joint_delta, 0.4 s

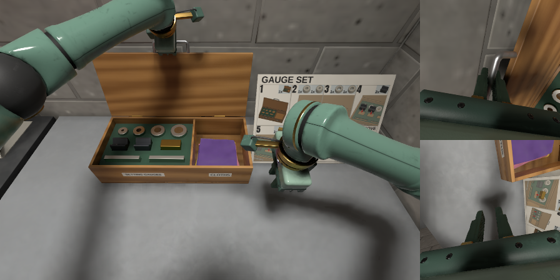R joints 55 39 -61 132 112 -140 42, 362 -156 183, 16 -1 -99, 99 -1 16, 22. L joints 91 13 -77 58 71 -78 -20, 733 111 326, 70 0 -71, -71 1 -70, 10. Torso joints 391. Base. Head 0 50. Camera 126 0 603, 64 0 -77, 0 -100 0

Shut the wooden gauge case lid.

R501500499501501500502500 L496520498545489494528498 B500500500
